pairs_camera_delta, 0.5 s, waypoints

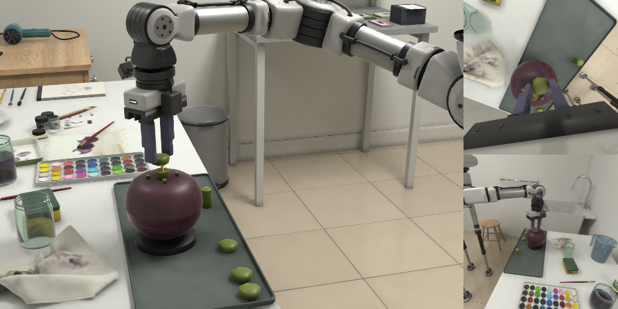R -127 -4 1121, 1 93 37, 56 -31 77, 34. Camera 568, -1 -93 -37

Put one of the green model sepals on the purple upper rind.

position x=+0 y=+8 z=+3 rotation rx=+0.0 ry=-0.5 rz=+0.1 grip=-7
